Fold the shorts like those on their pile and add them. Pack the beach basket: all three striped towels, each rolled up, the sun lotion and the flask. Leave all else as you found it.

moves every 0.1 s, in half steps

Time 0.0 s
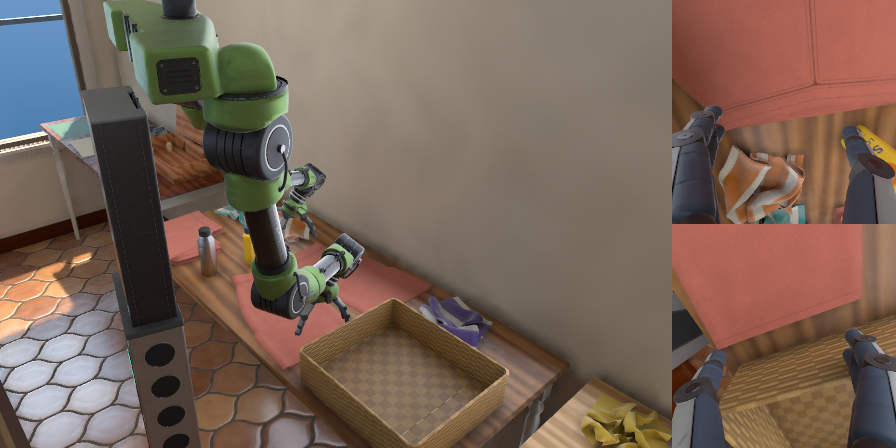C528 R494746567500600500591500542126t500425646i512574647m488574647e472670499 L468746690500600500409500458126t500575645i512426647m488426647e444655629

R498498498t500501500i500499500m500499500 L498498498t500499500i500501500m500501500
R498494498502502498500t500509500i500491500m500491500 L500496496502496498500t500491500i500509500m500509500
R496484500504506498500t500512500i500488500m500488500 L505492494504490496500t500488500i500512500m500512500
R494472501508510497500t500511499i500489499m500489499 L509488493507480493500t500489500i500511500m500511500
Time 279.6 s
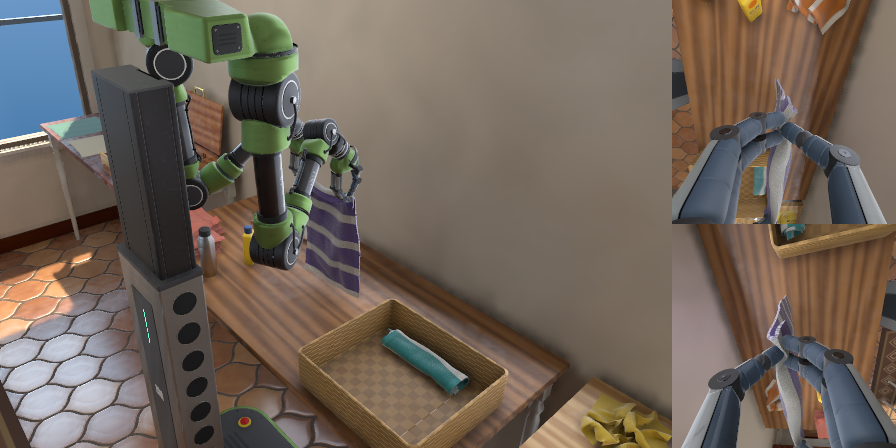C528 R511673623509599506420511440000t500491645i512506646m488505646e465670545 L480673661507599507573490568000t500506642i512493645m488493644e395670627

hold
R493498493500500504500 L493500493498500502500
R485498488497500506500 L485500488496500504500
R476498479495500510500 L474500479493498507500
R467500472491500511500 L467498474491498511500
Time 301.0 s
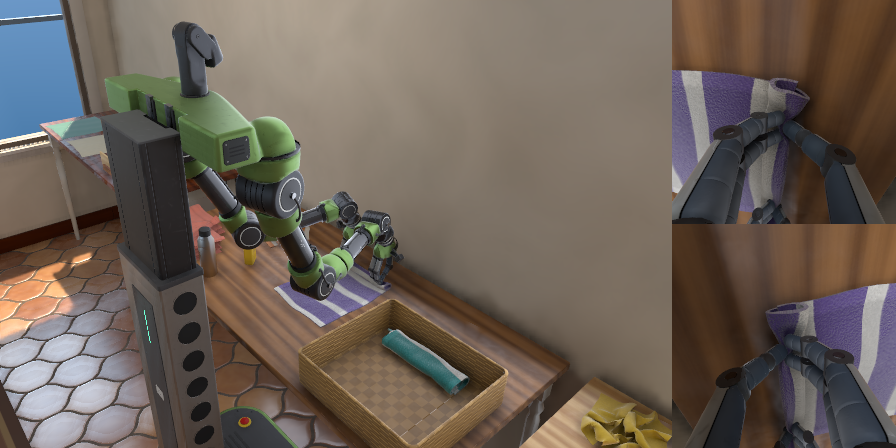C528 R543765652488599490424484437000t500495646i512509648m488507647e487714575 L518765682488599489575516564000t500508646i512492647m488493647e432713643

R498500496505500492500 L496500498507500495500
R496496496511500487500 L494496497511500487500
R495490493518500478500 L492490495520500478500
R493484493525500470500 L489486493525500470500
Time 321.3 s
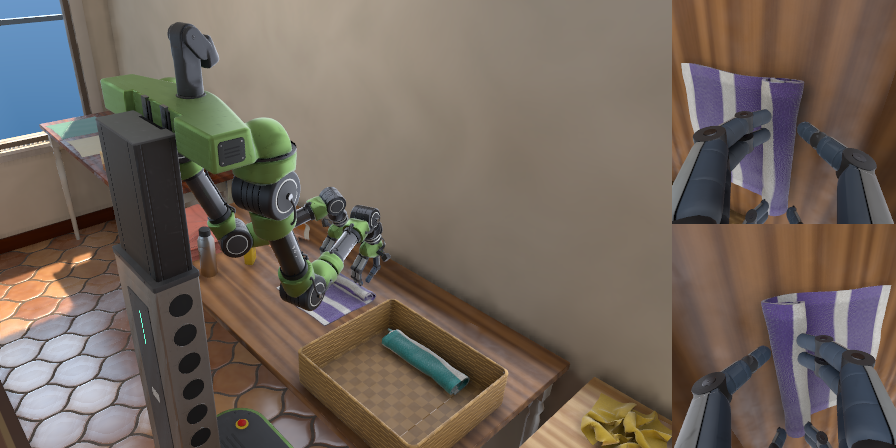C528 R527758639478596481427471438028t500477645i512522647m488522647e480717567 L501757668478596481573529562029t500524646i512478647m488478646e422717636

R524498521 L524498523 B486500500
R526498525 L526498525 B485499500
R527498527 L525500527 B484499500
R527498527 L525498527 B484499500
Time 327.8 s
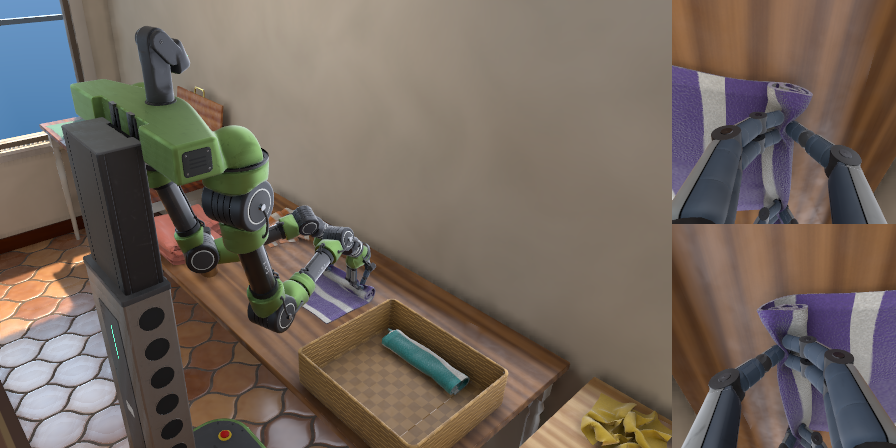C528 R525760637510599509424514436000t500492645i512507647m488507646e461720548 L498760665510599509576486564002t500511645i512491646m488491646e399720619

R484486484528500465500 L483486486530500465500
R482488484530500465500 L481488486528500465500
R478492482528500465500 L480490484530500467500
R476494479530500467500 L476494481528500467500
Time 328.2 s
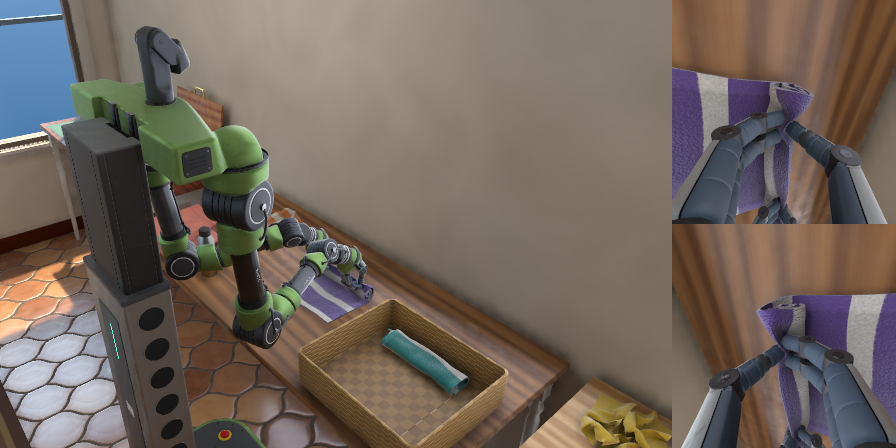C528 R522758634531591526430541442000t500492645i512506647m488506646e453722535 L496758663531591526570459559002t500511645i512492646m488491646e385723614

R474498477528500467500 L474498479530500467500
R472498475528500467500 L470500477528500467500
R469502473528500467500 L469502475530500467500
R467502472528498467500 L467502472528502467500
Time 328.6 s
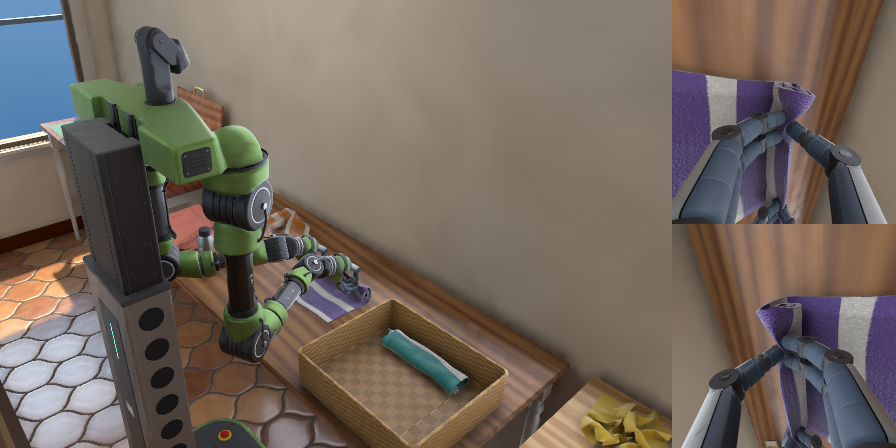C528 R518758631547579539439561450000t500492644i512506646m488506646e446723523 L492758660547579540560439551001t500511645i512493646m488492646e372723610

R465504472523498472500 L467504470523502472500
R467508474518498478500 L469508471518502478500
R467514474514500483500 L469514473514500483500
R470520475511500487500 L470518475511500487500
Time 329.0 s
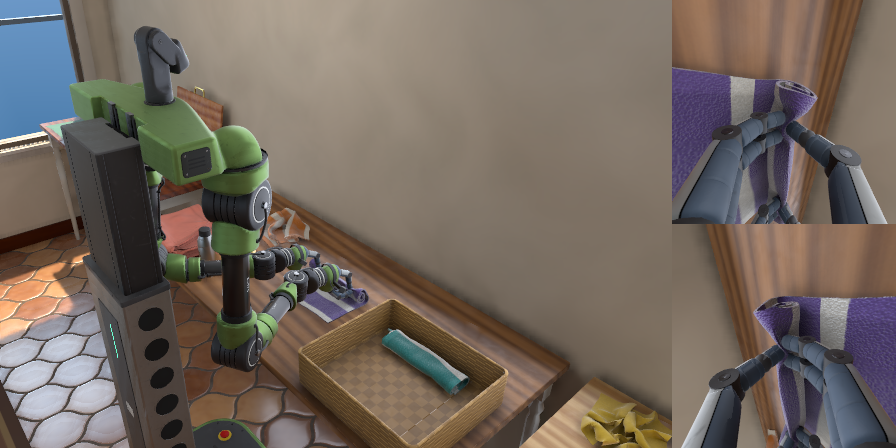C528 R513759627556568547448573456000t500492645i512506646m488506646e443722514 L487759655556568547552427544001t500511645i512493646m488492645e363722609

R474520477507500491500 L474520479507500491500
R480516482507500493500 L480516484505500492500
R485512488 L485512490
hold
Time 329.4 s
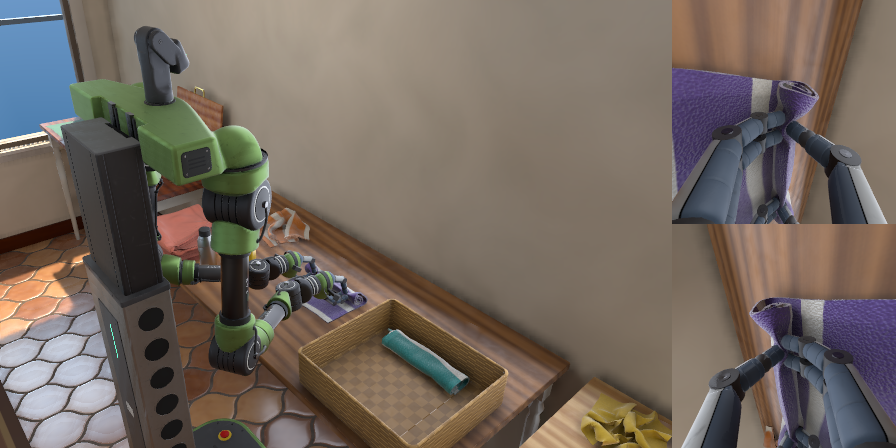C528 R510762624559564549451577459000t500492644i512506646m488506646e442721509 L484762653559565549549424542001t500511645i512493646m488492645e359721609

L496500498502500498500
hold
hold
hold
hold
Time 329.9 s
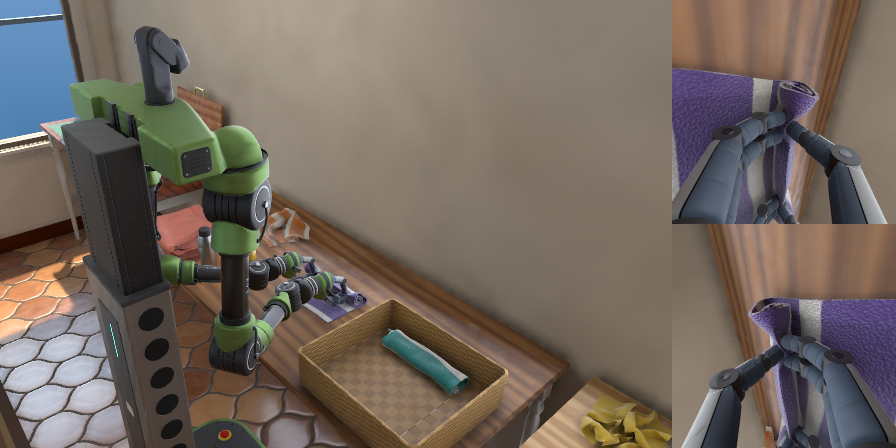C528 R510762624559564549451577459000t500492644i512506646m488506646e442721509 L484762653559564549549423541001t500511645i512493646m488492645e358721609

R498498496491500509500t500520489i500484492m500485493 L496498498493500509500t500478488i500516492m500515493
R497498494484500518500t500509495i500494496m500494497 L494498497484500520500t500489494i500506497m500506497
R495496493477500528500t500497500i500505499m500505500 L494498495477500528500t500501499i500496500m500497500
R493496493475500530500t500492501i500509500m500509501 L493498493475500530500t500505500i500492501m500493501
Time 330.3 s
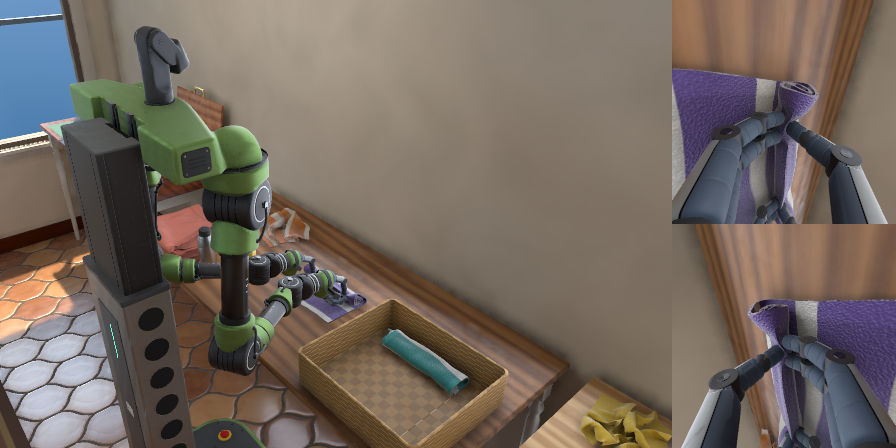C528 R510762623555570546446571455000t500492644i512507646m488507646e442721510 L483762653555570546554428545002t500511645i512492646m488491646e359721609

R492496495475500530500t500491501i500509500m500508500 L493498493475500530500t500506501i500493501m500493501
R490498495475500530500t500493501i500506501m500506500 L493498493475500530500t500505501i500494501m500495501
R492500497482498522500t500498500i500502500m500502500 L495498493482502522500t500502500i500498500m500498500
Li500500499m500501500
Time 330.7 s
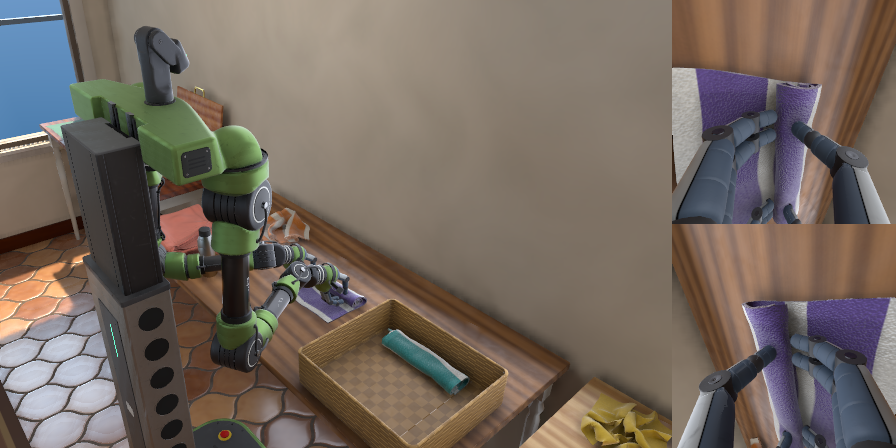C528 R508762622541585534435553446016t500483645i512516646m488516646e443722513 L482762652541585534565447555016t500517646i512484647m488484647e363722609

Rt500501500i500499500m500499500 Lt500499500i500501500m500501500
R496498498 Li500501500
hold
hold
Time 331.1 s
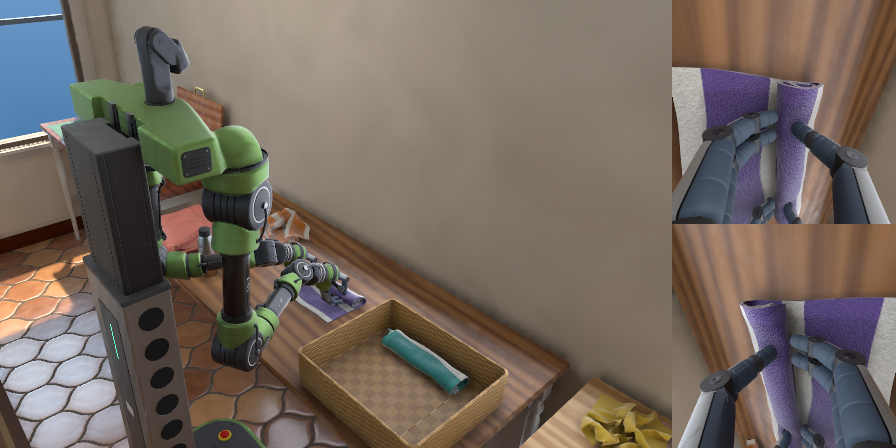C528 R508762622539586533434551444014t500484645i512515646m488515646e443722514 L482762651539586533566449555015t500517646i512485647m488485647e363722609

hold
R496498498496502504500t500495500i500505500m500505500 L496498498496500504500t500504500i500496500m500496500
R494498495493500509500t500492500i500508500m500508500 L495498493491500509500t500508500i500492500m500492500
R491498493489500513500 L491498493489500513500
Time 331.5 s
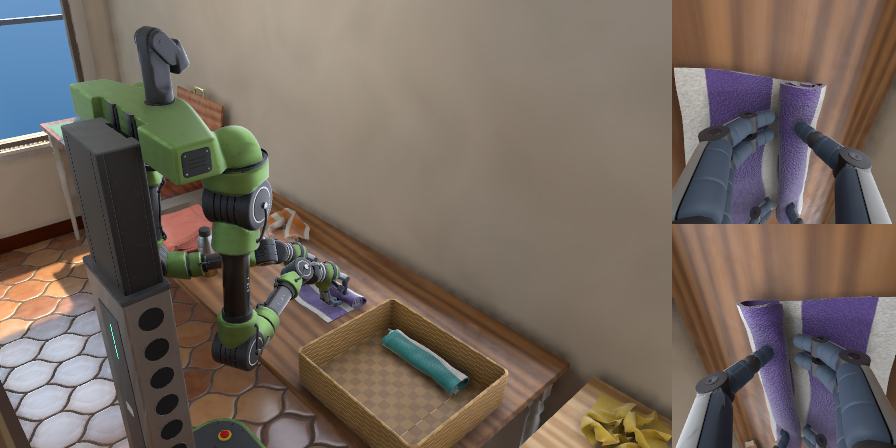C528 R507762622536588531433548444025t500478645i512520646m488520646e443722514 L481762651537588530567452557024t500522646i512480647m488480647e363722609

R491498491488500515500 L491498491488500515500
R491498493486500515500 L491498491488500517500
R491498493486500515500 L491496491488500515500
R492498495491500511500 L493496493491500511500
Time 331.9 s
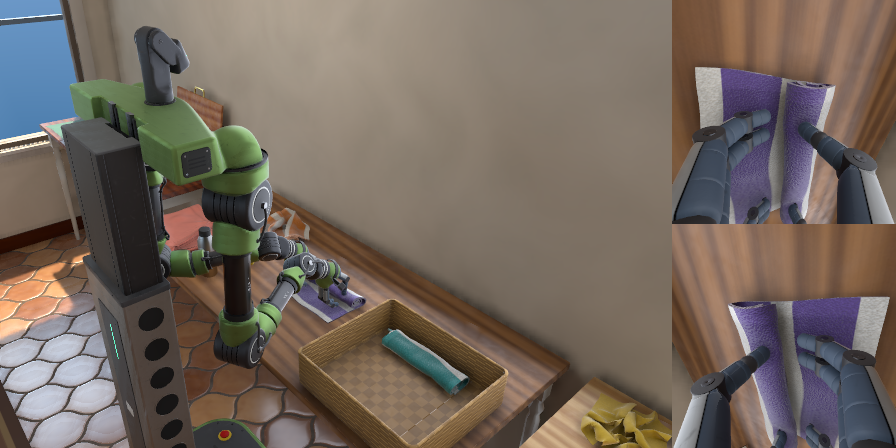C528 R506762620529593524429538440030t500476645i512523646m488523646e444722517 L480762649529593524571462559030t500524646i512477647m488477647e366722609

R494498495
hold
hold
hold
hold
